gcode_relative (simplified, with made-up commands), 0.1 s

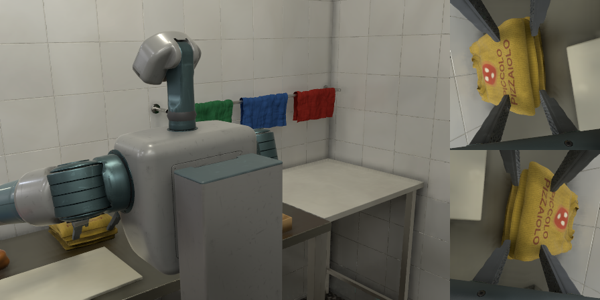R 702 -64 86, 67 8 -74, 74 -1 67, 57. L 704 63 86, 66 -10 -74, -74 2 -67, 57. Base. Camera -773 527 710, 77 -60 -24, -62 -78 -2

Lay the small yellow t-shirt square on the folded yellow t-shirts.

T1 G91 G1 X0.5 Y-0.1 Z-0.2 A0.0 B-0.3 C0.0 S57.1
T2 G91 G1 X0.5 Y0.0 Z-0.1 A0.0 B-0.3 C0.0 S57.5
